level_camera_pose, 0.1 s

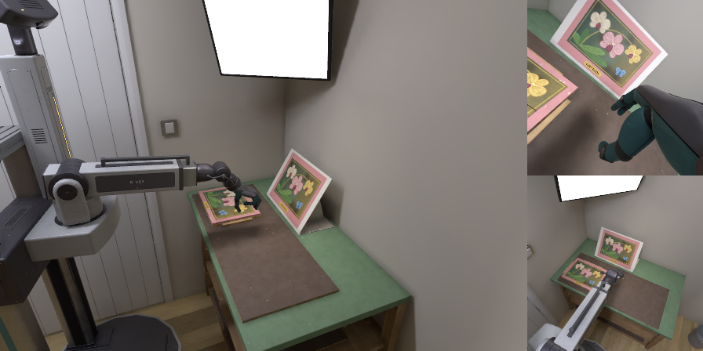R -71 713 1189, 0 100 0, 93 0 37, 60, tips 15 10 122, 24 85 123, 6 85 123, -9 31 79, -18 32 70. Base. Camera 868, 0 42 91, 100 0 0
R482678547500600500593500537060t500500500i500500500m500500500r500500500l500500500 B500500500

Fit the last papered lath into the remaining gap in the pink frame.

done
